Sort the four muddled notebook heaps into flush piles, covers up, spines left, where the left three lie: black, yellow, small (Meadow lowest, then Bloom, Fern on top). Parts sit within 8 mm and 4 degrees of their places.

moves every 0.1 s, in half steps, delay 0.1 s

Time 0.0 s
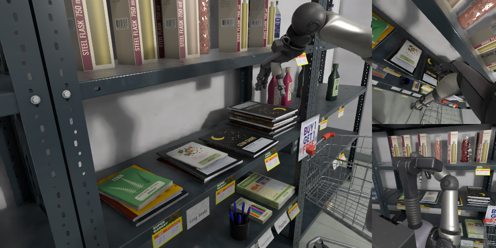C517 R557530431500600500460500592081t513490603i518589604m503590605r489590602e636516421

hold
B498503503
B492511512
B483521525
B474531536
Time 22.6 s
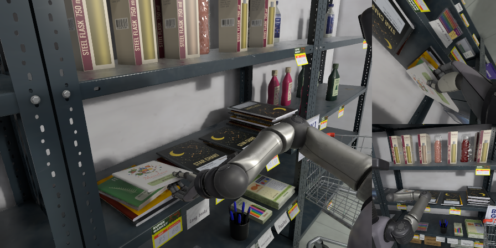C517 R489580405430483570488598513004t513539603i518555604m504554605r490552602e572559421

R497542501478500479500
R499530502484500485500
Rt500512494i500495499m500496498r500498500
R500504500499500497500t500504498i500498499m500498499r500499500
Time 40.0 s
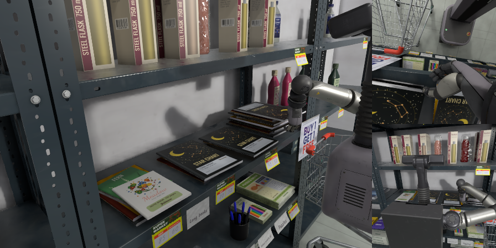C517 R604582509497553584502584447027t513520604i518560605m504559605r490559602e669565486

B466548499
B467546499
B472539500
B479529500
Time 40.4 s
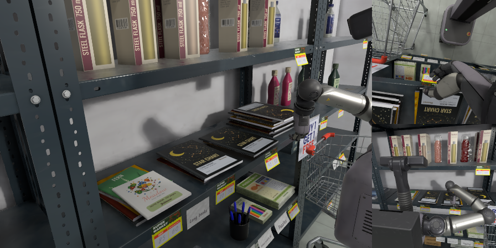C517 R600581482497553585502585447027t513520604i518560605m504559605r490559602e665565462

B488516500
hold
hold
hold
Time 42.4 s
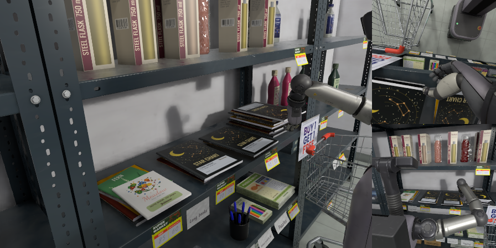C517 R604581510497554584502584446027t513520604i518560605m504559605r490559602e661565454

hold
hold
R499498515
R498498533
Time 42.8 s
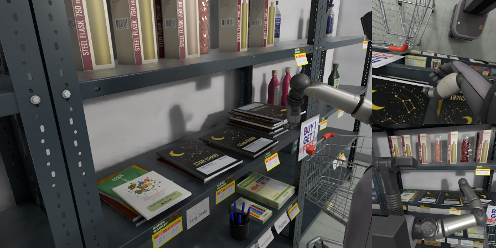C517 R605581515497553585502585447027t513520604i518560605m504559605r490559602e660565454

R496498552
R495498560
R495498554
R497496542504500500500
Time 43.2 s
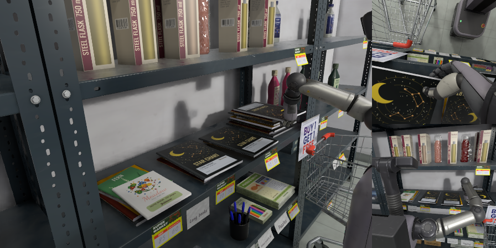C517 R604581524497553585502585447027t513520604i518560605m504559605r490559602e656563456

R499492519521500501500
R500488500544500502500
R501480485573500504500
R501476479592500505500
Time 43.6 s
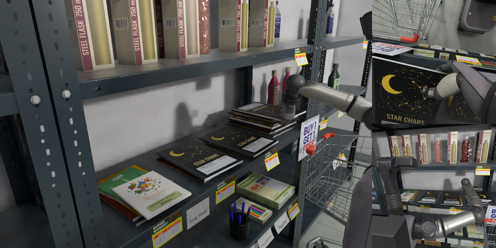C517 R604580528497540592502592460027t513520604i518560605m504559605r490559602e656563456

R500474478592500505500
R496476482575498505500t500503500i500501500r500496500
R496482488548498503500t500504500r500495500
Rt500504500r500499500
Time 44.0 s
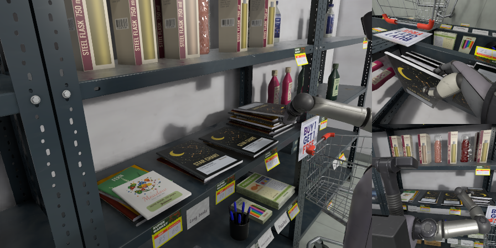C517 R604575525497491600500600509027t513521604i518560605m504560606r489559602e667571451

Rt500504500r500501500
Rt500503500
R499498497t500503500
Rt500503500
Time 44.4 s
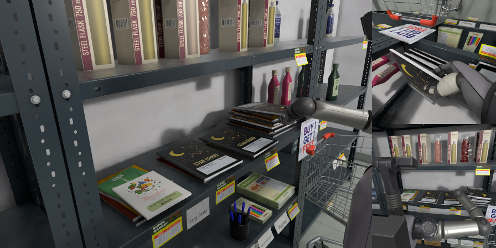C517 R604574525496485599499599515023t513525604i518561605m504560606r489560603e669572450

Rt500503500
Rt500503500
Rt500503500
Rt500503500
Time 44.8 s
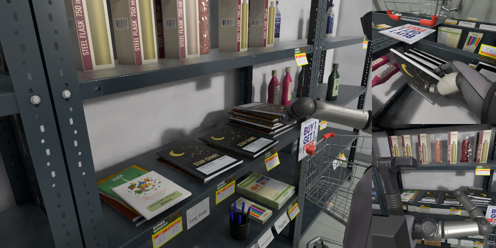C517 R604574525496485599499599515020t513529604i518561605m504560606r489560603e669572450

Rt500503500
Rt500503500
Rt499503500
Rt499503500
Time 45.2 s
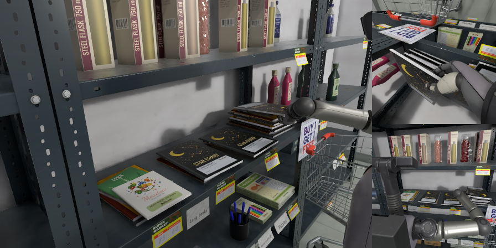C517 R604574525496485599500599515016t513532604i518561605m504560606r489560603e669572450

Rt500503500
Rt500503500
Rt501503499i500497500m500497499r500498499
Rt502513494i500491498m500494498r500497499
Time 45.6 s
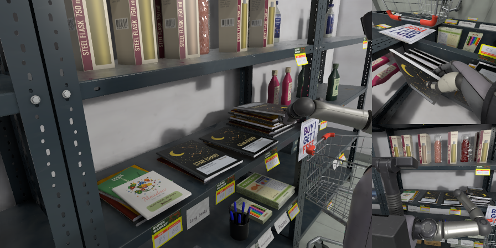C517 R604574525496485599500599515013t513535604i518561605m504560606r489560603e669572450

Rt503524486i500484495m500490496r500495499
Rt504528481i499481494m500489496r500495499
Rt504525483i499483494r501495499
Ri499482494m500490497r501495499
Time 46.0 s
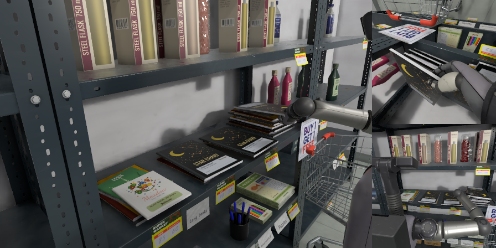C517 R604574525496485599500599515004t514541602i517557604m503558604r489557602e669572450

hold
Rr500496499
R499496497
hold
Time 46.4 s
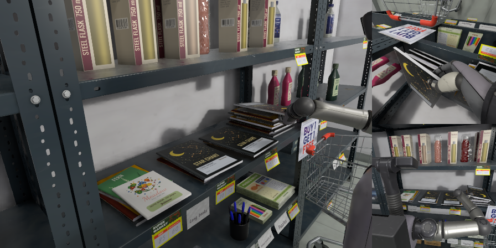C517 R604574525496485599500599515003t514541602i517557604m503557605r490555602e669572450

hold
R499492497
R499476497506500500500
R500454496513500500500
R500436496519500501500t502525484
R500430496519500501500
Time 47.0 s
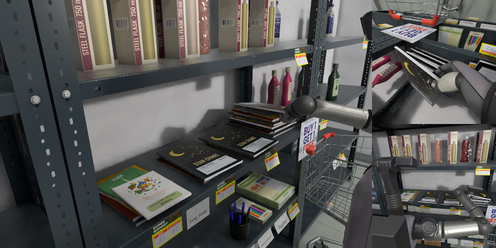C517 R604571525496483598500599517004t514541602i517557604m503557605r490555602e669572450

R500446496516500502500
hold
hold
hold
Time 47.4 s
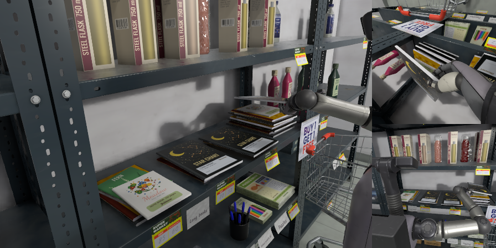C517 R604562524496475597499597525005t514539603i517557604m503557604r490555601e668571450

Rt503527482i500483495m501491497
R495494496502498501500
R474486488500484500500
R448476480494468498500
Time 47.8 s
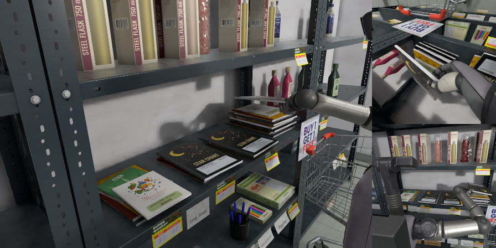C517 R604561524496475597499597525005t514539603i517557604m503557605r490555601e668571450

R419466470491450496500
R401460461489440496500
R399464451489434496500
R403470445491432496500
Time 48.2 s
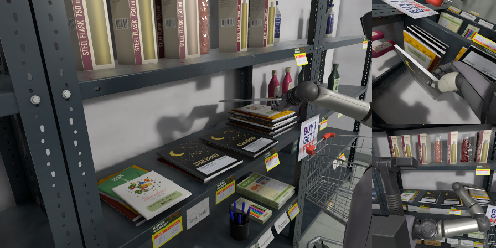C517 R590557519468482593495598517005t514539603i517557604m503557605r490555601e667568451

R416480439496432499500
R426488434500434500500
R433494432502436501500
R436496431502438501500
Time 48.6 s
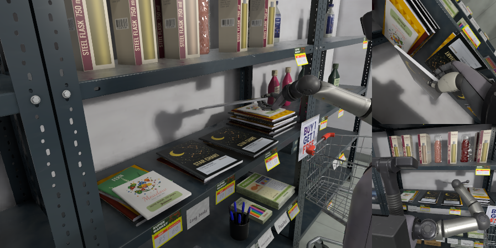C517 R574554508434486574491599510005t514539602i517557604m503557605r490555601e666567451

R435498433502438501500
R434500430503438503500
R438516419502434505500
R445538402504430508500
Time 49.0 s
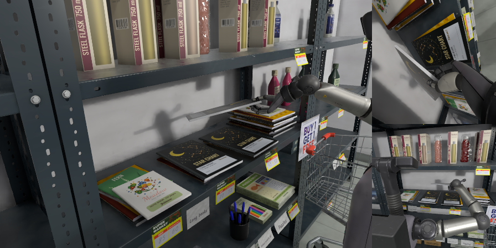C517 R562554496412486545488599507005t514539602i517557604m503557605r490555601e665566451

R455568385503426514500
R465592378504426518500
R476606388502438518500
R484608411499452515500
